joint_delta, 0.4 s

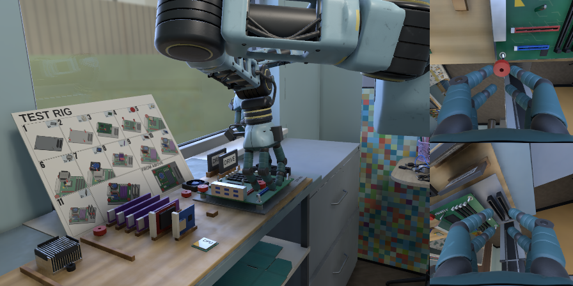R joints 97 30 -106 73 -61 90 -28, 490 -141 134, -35 14 -93, -38 -92 0, 23, tips 19 -20 131, 19 19 131, -19 19 131, -19 -19 131. L joints 103 43 -115 127 -84 73 -12, 322 123 84, -14 1 -99, -4 -100 0, 22, tips 18 20 131, 19 -19 131, -19 -15 130, -19 14 129. Torso joints 674. Base. Camera -4 783 342, 56 -80 -22, -82 -56 -5

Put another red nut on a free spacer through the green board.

R500500500500500500500501t500500500i500500500m500500500r500500500 L486494494487487488490485t500497499i500505498m500500500r500500500 B500500500
